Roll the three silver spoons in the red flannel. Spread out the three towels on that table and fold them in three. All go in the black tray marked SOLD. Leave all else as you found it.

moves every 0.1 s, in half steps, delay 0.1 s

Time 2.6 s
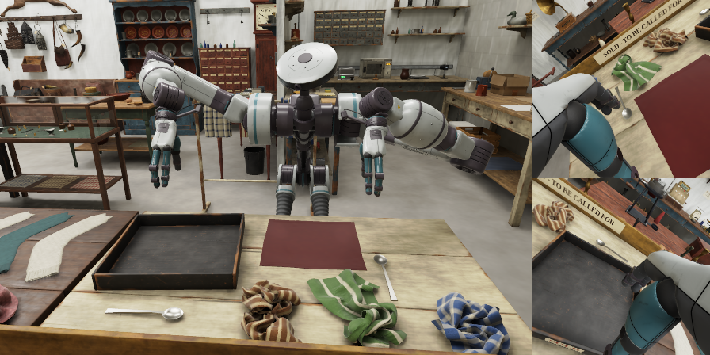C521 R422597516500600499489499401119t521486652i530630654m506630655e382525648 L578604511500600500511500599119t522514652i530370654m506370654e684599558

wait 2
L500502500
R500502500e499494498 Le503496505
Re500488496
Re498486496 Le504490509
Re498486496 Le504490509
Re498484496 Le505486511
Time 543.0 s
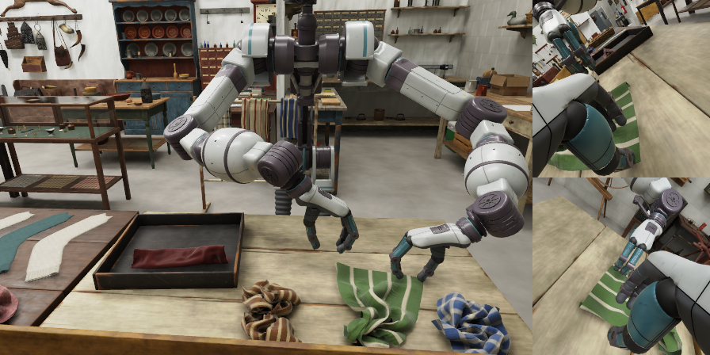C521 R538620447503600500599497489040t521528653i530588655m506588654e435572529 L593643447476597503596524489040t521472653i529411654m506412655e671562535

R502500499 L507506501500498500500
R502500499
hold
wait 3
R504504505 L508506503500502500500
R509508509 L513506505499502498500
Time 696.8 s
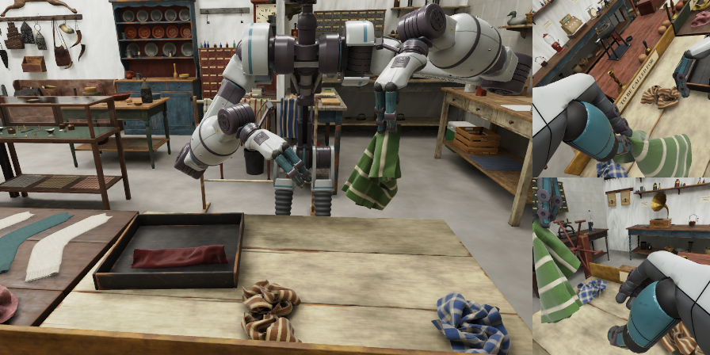C521 R521584472564577493516478404040t521528653i530588655m506589655e426609582 L571549462500600500561500580000t521455654i532438655m505441653e684526535

R498502501503498496500 L500502500500524500500
R498502501503498496500 L500502500500528500500
R497504499504500494500 L500504500501530502500e503498501
R497502499504500494500 L500504500501532502500
R496502500505500496500 L501504502500534500500
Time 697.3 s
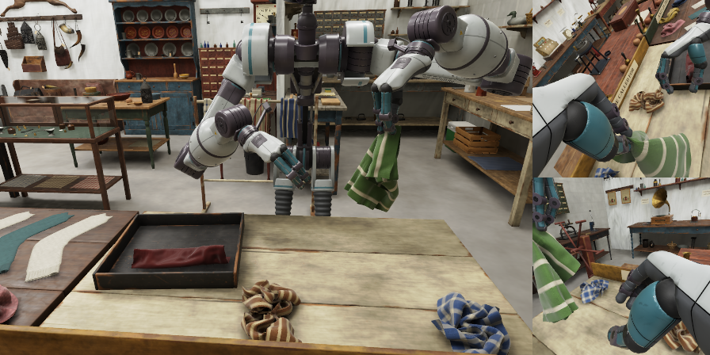C521 R521584472567574496516480403040t521528653i530588655m506589655e426610582 L571549462500600499578500563000t521455654i532438655m505441653e685527536

R496500500504500494500 L501502502500536500500
R496504502504500494500 L499506503502536499500
R496506502504500494500 L500506500502536499500
R496504500505500493500 L500504500502536499500
R496506500506498495500 L500504500500538500500
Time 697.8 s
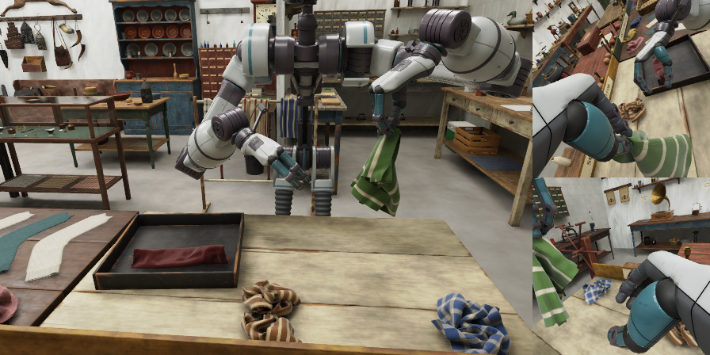C521 R520585472571571498515483403040t521528653i530588655m506589655e425611584 L571550462500600499593500536000t521455654i532438655m505441653e683529534

R497504499506498495500 L500504500500538500500
R496504500505500493500 L501504502502536499500
R496506500505500493500 L499506503502536499500
R496504500505500493500 L498506501502534499500e479502479
R496502500505500493500 L500504500502532499500
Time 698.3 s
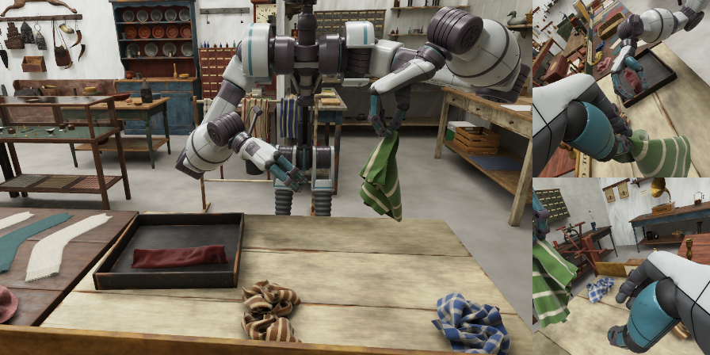C521 R519586473575566503515487402040t521528653i530588655m506589655e426611585 L572552463499600499600501499000t521455654i532438655m505441653e678532529

R496504502505498493500 L499504503499532498500
R496508502505498493500 L499508503499532498500
R496504500505500493500 L498506501499534498500
R496504500504500494500 L498506501496534497500
R496504500504500494500 L497508504496536497500
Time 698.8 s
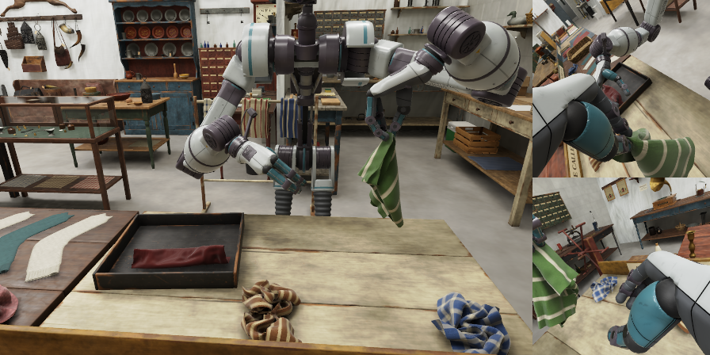C521 R518587473579560507515491401040t521528653i530588655m506589655e426611587 L571553463499600499595500468000t521455654i532438655m505441653e672533524

R496504502505500493500 L497506504496536495500
R498504501505500493500 L497506504494536496500e478496477
R497504499504500494500 L497508504494536496500
R497504499504498494500 L497508504494534496500
R498502501505498496500 L495504503494534496500
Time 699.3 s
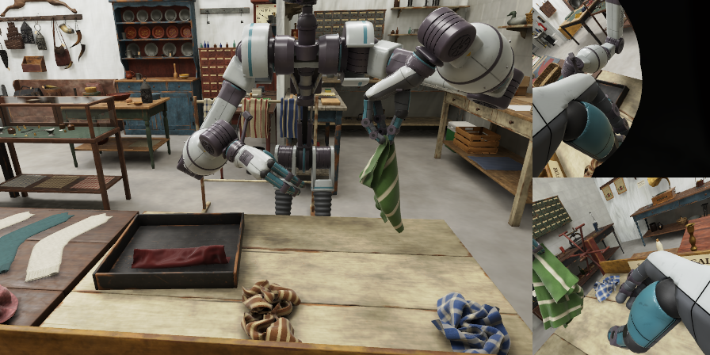C521 R518588473583555509514495401040t521528653i530588655m506589655e426613588 L571556464500600493579496439000t521455654i532438655m505441653e666534518

R496504502505500496500 L495508503494532496500
R496504502504500494500 L496508502494532496500
R498502501504500494500 L497506504494530496500e485492487
R497502499505500496500 L497506504494528496500e493478490
R498502501 L497506504495526498500e497470493
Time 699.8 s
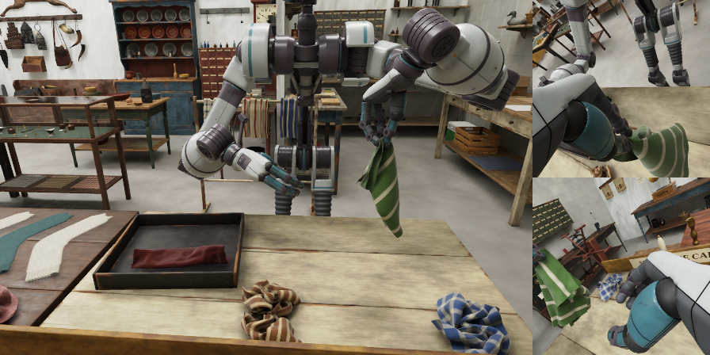C521 R517588473586550512515498401040t521528653i530588655m506589655e427613589 L570557464499599487557489418000t521455654i532438655m505441653e661534514

R498504501503500496500 L498506501496522497500
R498502501503500496500 L498502501496518497500e495484494
R498504501 L498504501497516499500e497484495
R499500498502500499500
R500500500 L501500502500504500500
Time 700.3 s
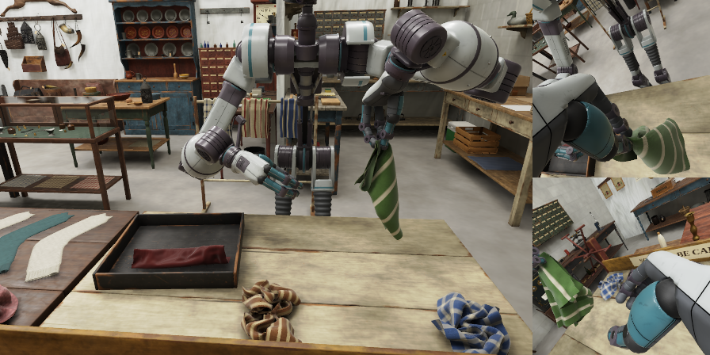C521 R517589474587548513515500401040t521528653i530588655m506589655e427614590 L569559464498599483540485410000t521455654i532438655m505441653e660528513

hold
hold
hold
hold
hold
